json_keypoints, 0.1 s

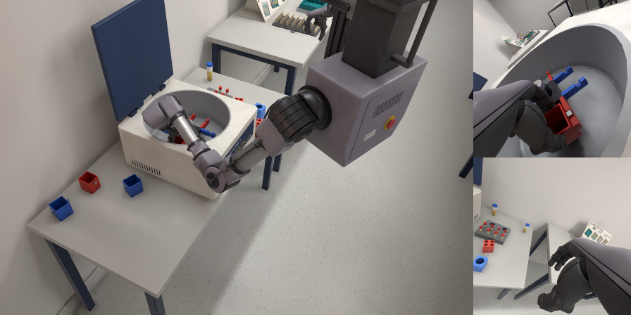R 504 -400 400, 0 -1 -100, 100 -1 0, 53, tips 15 13 124, 24 81 125, 5 81 125, -11 40 66, -27 38 59. L 540 282 135, 2 2 -100, -42 91 1, 45, tips 15 -15 125, 23 -74 125, 5 -75 125, -12 -43 56, -28 -40 51. Base. Camera -453 833 1183, 53 -46 -71, -63 -78 4
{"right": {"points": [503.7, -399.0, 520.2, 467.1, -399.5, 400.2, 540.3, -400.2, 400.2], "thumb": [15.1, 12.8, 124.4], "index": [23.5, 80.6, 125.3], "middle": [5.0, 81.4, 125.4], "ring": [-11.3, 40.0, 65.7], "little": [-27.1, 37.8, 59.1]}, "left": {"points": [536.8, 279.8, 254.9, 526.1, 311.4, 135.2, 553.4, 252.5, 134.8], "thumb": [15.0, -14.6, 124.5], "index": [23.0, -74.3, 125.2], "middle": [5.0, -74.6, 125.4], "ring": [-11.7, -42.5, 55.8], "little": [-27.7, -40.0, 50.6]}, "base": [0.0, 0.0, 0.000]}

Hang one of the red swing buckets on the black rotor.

{"right": {"points": [503.9, -398.9, 520.3, 467.5, -399.4, 400.3, 540.4, -400.1, 400.3], "thumb": [15.0, 13.1, 124.4], "index": [23.6, 80.6, 125.3], "middle": [5.0, 81.8, 125.3], "ring": [-11.4, 40.0, 65.8], "little": [-27.2, 37.8, 59.1]}, "left": {"points": [537.2, 279.9, 251.5, 529.7, 304.8, 131.8, 550.7, 259.4, 131.4], "thumb": [16.7, -33.6, 121.5], "index": [22.0, -65.1, 123.4], "middle": [5.0, -65.4, 123.1], "ring": [-11.6, -42.6, 55.7], "little": [-27.3, -39.3, 51.1]}, "base": [-0.1, 0.1, 0.000]}
